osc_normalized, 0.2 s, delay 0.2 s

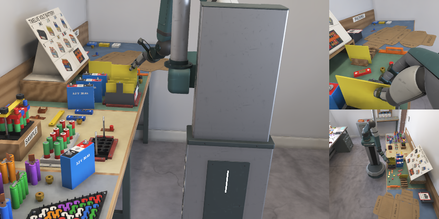R 466 379 959, 6 71 -70, 100 -6 2, 0, tips 15 41 124, 20 53 125, 4 53 125. Base. Camera -1200 186 1431, 93 2 -37, 4 -100 4

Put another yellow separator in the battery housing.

[-0.011, 0.004, -0.128, 0.000, 0.000, 0.000, 1.00, 0.000, 0.000, 0.000, 0.000, 0.000, 0.000, 0.000, 0.000, 0.000, 0.000, 0.000, 0.000]
